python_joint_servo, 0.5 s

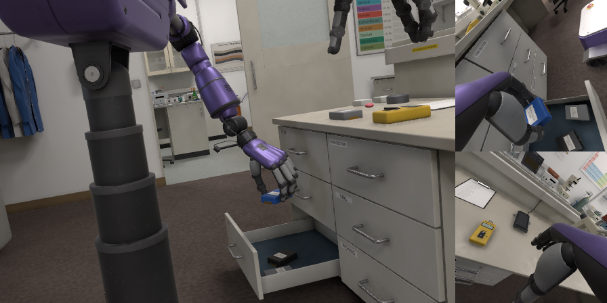R joints 98 6 -87 107 -123 98 -82, 652 118 858, 0 0 -100, 100 0 0, 168, tips 26 -19 216, 37 182 218, 7 183 219, -22 184 213, -49 181 180. L joints 14 88 -76 101 -119 -12 165, 380 701 337, 12 13 -98, -73 69 0, 72, tips 26 -31 218, 37 -130 220, 7 -130 219, -22 -130 213, -49 -128 191. Torso joints 392. Camera 330 -869 780, -7 99 -15, 99 5 -14
right.servo_j([1.716, 0.100, -1.521, 1.867, -2.142, 1.719, -1.434])
right.gripper.move(0.168)
right.move_thumb(0.026, -0.019, 0.216)
right.move_index(0.037, 0.182, 0.218)
right.move_middle(0.007, 0.183, 0.219)
right.move_ring(-0.022, 0.184, 0.213)
right.move_little(-0.049, 0.181, 0.180)
left.servo_j([0.245, 1.536, -1.323, 1.760, -2.081, -0.208, 2.874])
left.gripper.move(0.072)
left.move_thumb(0.026, -0.031, 0.218)
left.move_index(0.037, -0.130, 0.220)
left.move_middle(0.007, -0.130, 0.219)
left.move_ring(-0.022, -0.130, 0.213)
left.move_little(-0.049, -0.128, 0.191)
torso.move(0.392)

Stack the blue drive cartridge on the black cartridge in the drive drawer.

right.servo_j([1.714, 0.100, -1.523, 1.866, -2.143, 1.718, -1.434])
left.servo_j([0.407, 1.514, -1.499, 1.715, -2.182, -0.231, 2.962])
left.gripper.move(0.057)
left.move_thumb(0.026, -0.054, 0.214)
left.move_index(0.037, -0.116, 0.217)
left.move_middle(0.007, -0.123, 0.217)
left.move_ring(-0.021, -0.127, 0.213)
torso.move(0.394)
